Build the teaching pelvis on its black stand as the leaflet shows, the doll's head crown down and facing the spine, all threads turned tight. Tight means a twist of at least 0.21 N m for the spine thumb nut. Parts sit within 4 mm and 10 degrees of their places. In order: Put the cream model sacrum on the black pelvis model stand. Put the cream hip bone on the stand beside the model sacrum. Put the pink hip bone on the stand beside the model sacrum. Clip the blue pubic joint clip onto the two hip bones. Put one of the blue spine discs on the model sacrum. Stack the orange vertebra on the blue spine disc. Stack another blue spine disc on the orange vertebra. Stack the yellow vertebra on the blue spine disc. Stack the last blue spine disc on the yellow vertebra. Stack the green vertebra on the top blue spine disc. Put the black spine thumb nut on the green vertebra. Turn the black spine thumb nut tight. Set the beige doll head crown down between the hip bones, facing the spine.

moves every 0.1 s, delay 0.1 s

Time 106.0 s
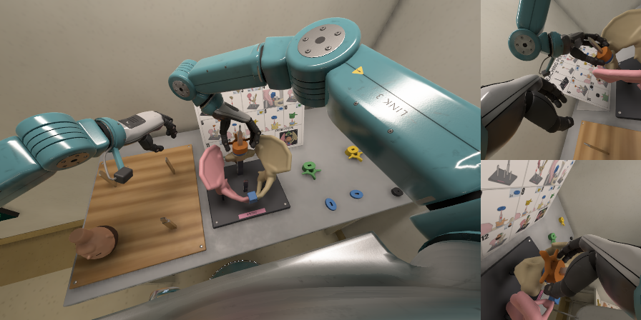C555 R501602334510591460597499523061t515509625i524585625m506585626e532535316 L449590329503595532450529419032t515477625i523430626m507430625e379563249 E485555

R500485519501497500500
R507481527501492501500
R515479533501487501500
R520478535502483501500
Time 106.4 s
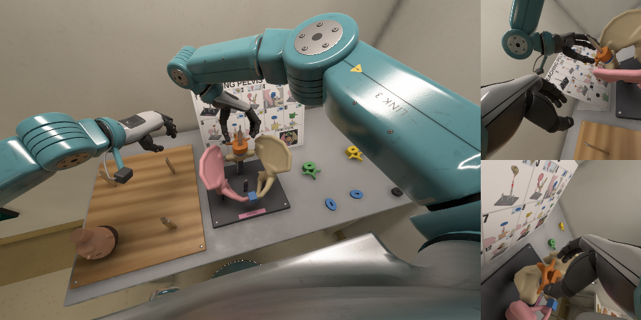C555 R502596341512591461596499528061t515509625i524585625m506585626e530533315 L450590329503595532450529419032t515477625i523430626m507430625e379563249 E485555

R523478535503481501500
R524479533503481501500
R523482527503481501500
R522486518502481501500
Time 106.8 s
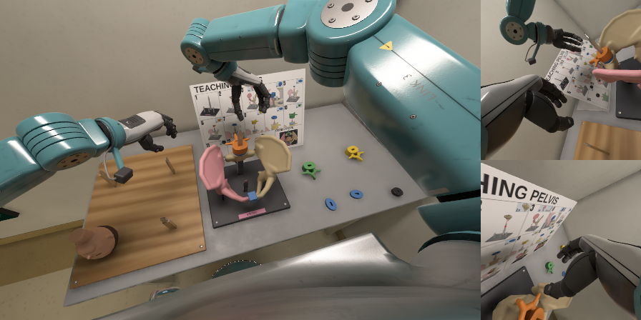C555 R511587356520593468585500552061t515509625i524585625m506585626e538526317 L450590329503595532450529419032t515477625i523430626m507430625e379563249 E485555

R521490509502481502500
R520493503502481502500
R520495498502481502500
R519497495501481502500
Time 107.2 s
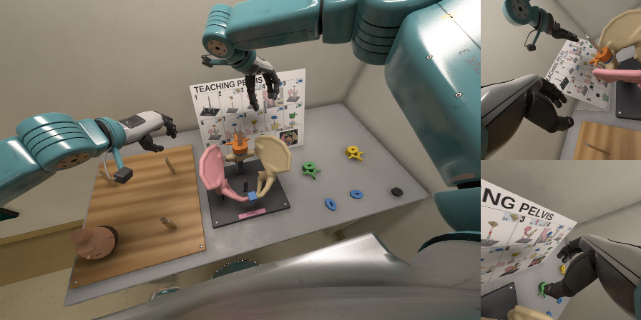C555 R521583362526594478567499574061t515509625i524585625m506585626e553518318 L449590329503595532450529419032t515477625i523430626m507430625e379563249 E485555

R519498493501481503500
R519499490501482503500
R519499488501482502500
R519500487501481502500
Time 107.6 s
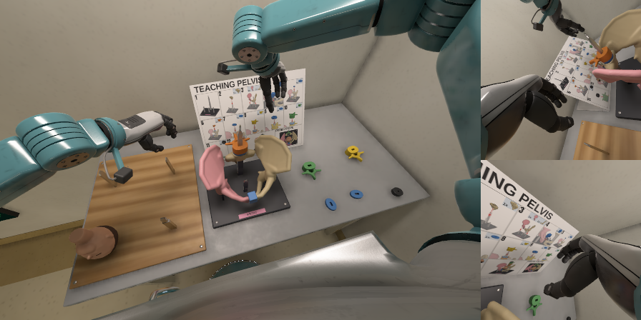C555 R529582359527595487544500590061t515509625i524585625m506585626e570514316 L449590329503595532450529419032t515477625i523430626m507430625e379563249 E485555

R519501486500481502500
R519502484500482502500
R519502484500482503500
R519503482500481503500
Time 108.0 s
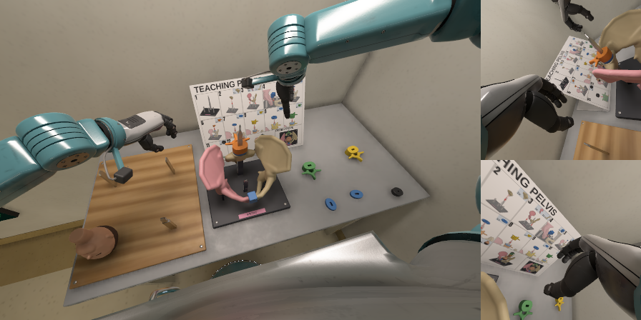C555 R536582354527596495520499598061t515509625i524585625m506585626e587513311 L449590329503595532450529419032t515477625i523430626m507430625e379563249 E485555

R519503481499481502500
R519503481499482502500
R514502485499486502500
R507502492500493501500
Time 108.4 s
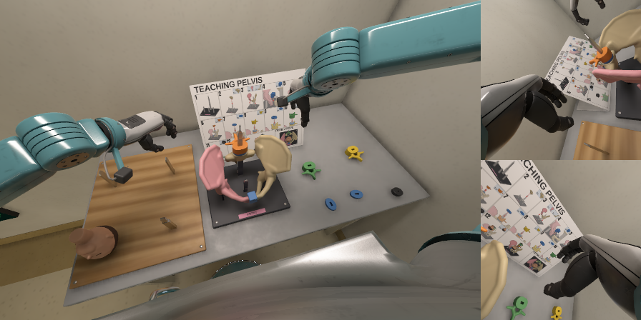C555 R545583346523597503489499599061t515509625i524585625m506585626e606517301 L449590329503595532450529419032t515477625i523430626m507430625e379563249 E485555

hold
hold
hold
R507502492499492501500
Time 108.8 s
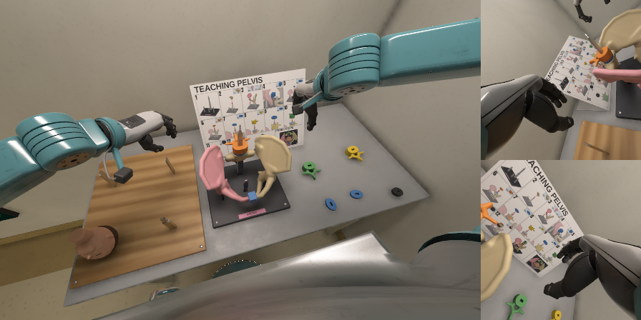C555 R547584344522597505482499598061t515509625i524585625m506585626e610519298 L449590329503595532450529419032t515477625i523430626m507430625e379563249 E485555

R515503483499484502500
R519504478499481503500
R519505478499481503500
R518506479499481502500
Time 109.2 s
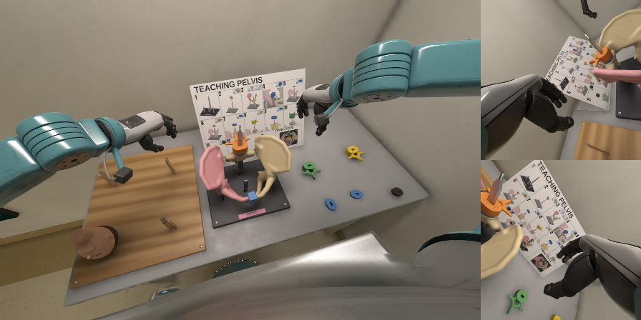C555 R551585338519598507464500593061t515509625i524585625m506585626e620526288 L449590329503595532449529419032t515477625i523430626m507430625e379563249 E485555

R518506479498481502500
R518506479498481502500
R518506479498481502500
R518507480498481502500
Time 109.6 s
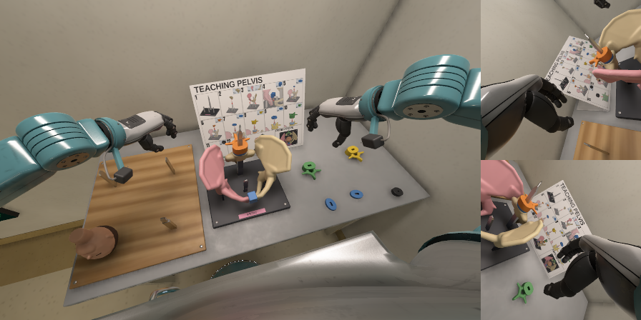C555 R559587329513599510440500580061t515509625i524585625m506585626e631540268 L449590329503595532450529419032t515477625i523430626m507430625e379563249 E485555

R517508480498481501500
R517509481498481501500
R517510481498481501500
R517511481498481501500
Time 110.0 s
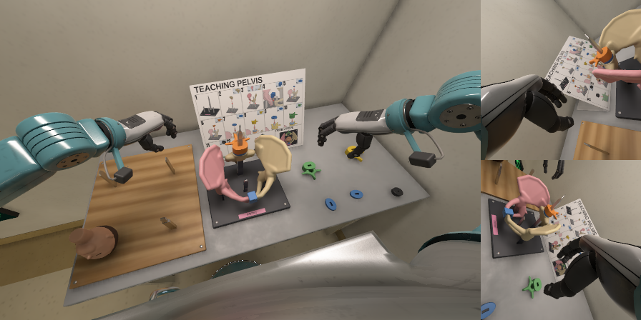C555 R566590320507599510420499560061t515509625i524585625m506585626e633550252 L449590329503595532450529419032t515477625i523430626m507430625e379563249 E485555

R516512482497481501500e498511481
R516514482497481500500
R515516483498480500500
R514518484498480500500
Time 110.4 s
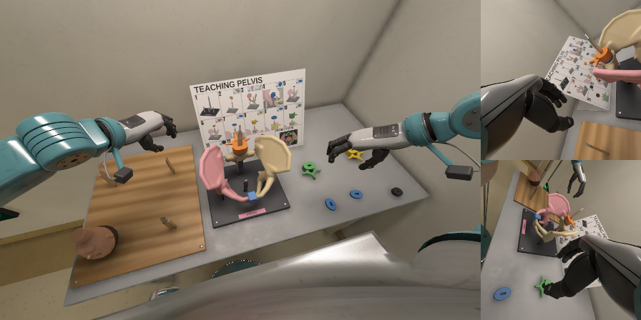C555 R573596312503600508407499536061t515509625i524585625m506585626e632555242 L449590329503595532450529419032t515477625i523430626m507430625e379563249 E485555

R514521485497481500500
R512526486497481500500e499503502
R510533489497481499500e501499508
R506542494497482499500e504486521
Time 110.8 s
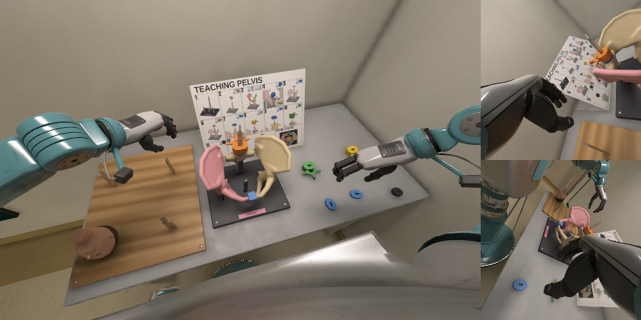C555 R578605305500600505400499508061t515509625i524585625m506585626e632556240 L449590329503595532450529419032t515477625i523430626m507430625e379563249 E485555

R503549497498484499500e504475535
R501549499498486499500e502472543
R501544500499487500500e497476548
R500533501499490500500e495485538
